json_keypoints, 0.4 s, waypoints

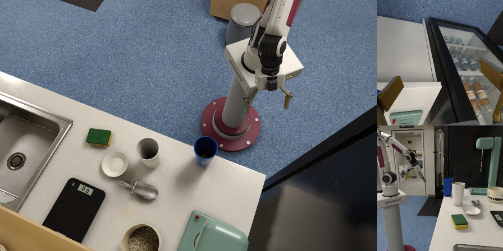R 325 -162 108, 46 -6 -88, 31 94 10, 144. Camera 632 -640 1064, -35 15 -92, 39 92 0
{"arm": {"points": [269.0, -154.7, 214.4, 298.8, -238.9, 99.8, 350.3, -84.3, 116.7]}}

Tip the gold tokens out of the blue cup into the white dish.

{"arm": {"points": [252.6, -196.4, 218.2, 257.2, -245.9, 81.6, 376.6, -158.5, 152.5]}}
